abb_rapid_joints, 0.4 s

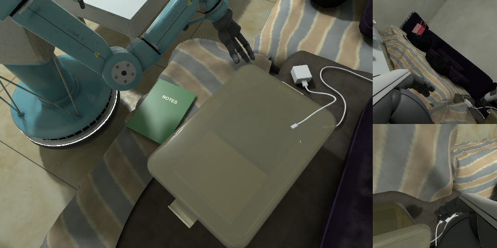R joints 56 20 -27 95 -8 -93 -54, 673 -336 158, 20 -88 -42, 60 45 -66, 96, tips 15 -12 123, 21 106 124, 4 106 125. L joints -35 31 -23 122 21 30 62, 295 104 139, 42 -90 -13, -91 -42 2, 96, tips 15 12 123, 21 -106 124, 4 -106 125. Torso joints 22. Camera 417 -763 714, 7 44 -89, 96 -27 -6
T_ROB_R: MoveAbsJ [55.7,20.0,-26.9,95.0,-7.6,-92.6,-53.6], vmax, fine, tool0;
T_ROB_R: g_MoveTo 96.0;
T_ROB_R: Set_thumb [15.0,-12.1,123.1];
T_ROB_R: Set_index [21.2,105.7,124.2];
T_ROB_R: Set_middle [4.1,106.4,125.3];
T_ROB_L: MoveAbsJ [-34.6,30.8,-23.4,121.9,21.3,29.6,61.6], vmax, fine, tool0;
T_ROB_L: g_MoveTo 96.0;
T_ROB_L: Set_thumb [15.1,11.9,123.1];
T_ROB_L: Set_index [21.2,-105.6,124.3];
T_ROB_L: Set_middle [4.1,-106.1,125.3];
Set_torso [22.2];

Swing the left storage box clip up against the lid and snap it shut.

T_ROB_R: MoveAbsJ [69.4,13.7,-32.4,70.3,-11.6,-93.3,-57.5], vmax, fine, tool0;
T_ROB_R: Set_thumb [15.0,-12.0,123.1];
T_ROB_R: Set_index [21.2,105.6,124.3];
T_ROB_L: MoveAbsJ [-34.6,30.9,-23.4,121.9,21.3,29.6,61.7], vmax, fine, tool0;
